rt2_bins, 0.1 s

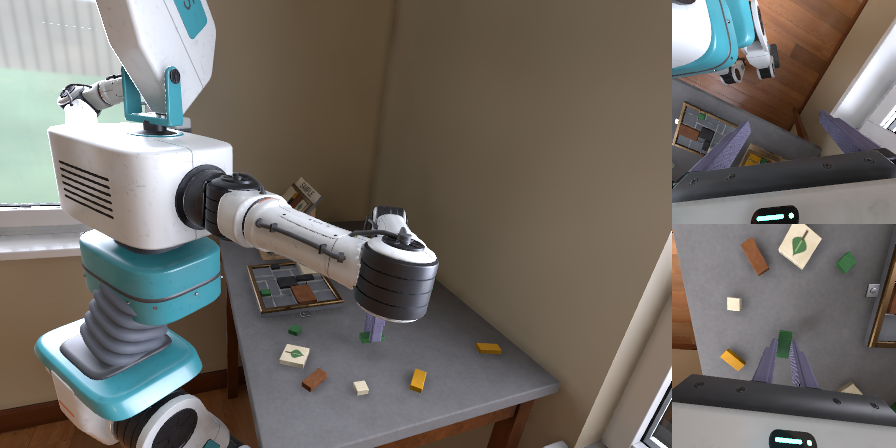R 279 -423 53, 0 -1 -100, 68 74 0, 23. L 259 239 272, 0 0 -100, 0 100 0, 128. Base. Camera -354 -678 548, 81 48 -35, 54 -84 9

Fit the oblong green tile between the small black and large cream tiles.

0 137 148 132 129 128 131 227 128 128 128 128 128 128 0 128 128 128
